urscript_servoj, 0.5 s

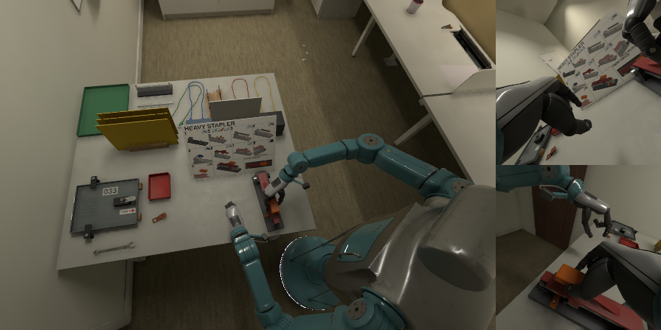R joints 73 11 -86 72 98 -48 -3, 450 96 976, -37 20 -91, 48 88 0, 18, tips 16 24 124, 16 69 125, 6 45 63. L joints 17 37 -14 108 38 -47 3, 547 254 993, 40 -14 -91, -85 31 -42, 19, tips 15 -23 124, 16 -71 125, 6 -43 74. Torso joints 389. Base. Camera 362 402 1966, 27 -32 -91, -69 -72 5
servoj([1.2815, 0.1936, -1.4938, 1.2608, 1.7082, -0.8352, -0.0608]) # right
rq_move(207) # right
set_thumb([0.016, 0.024, 0.124]) # right
set_index([0.016, 0.069, 0.125]) # right
set_middle([0.006, 0.045, 0.063]) # right
servoj([0.3013, 0.6379, -0.2359, 1.8870, 0.6553, -0.8206, 0.0549]) # left
rq_move(204) # left
set_thumb([0.015, -0.023, 0.124]) # left
set_index([0.016, -0.071, 0.125]) # left
set_middle([0.006, -0.043, 0.074]) # left
set_torso([0.389])
set_base([0.000, 0.000, 0.0000])

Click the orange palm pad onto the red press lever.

servoj([1.2590, 0.1835, -1.4918, 1.2322, 1.7073, -0.8283, -0.0904]) # right
rq_move(249) # right
set_thumb([0.020, 0.062, 0.109]) # right
set_index([0.021, 0.033, 0.110]) # right
set_middle([0.006, 0.045, 0.062]) # right
servoj([0.3038, 0.6382, -0.2370, 1.8822, 0.6583, -0.8191, 0.0527]) # left
set_thumb([0.015, -0.022, 0.124]) # left
set_index([0.015, -0.071, 0.125]) # left
set_base([0.000, 0.000, -0.0001])
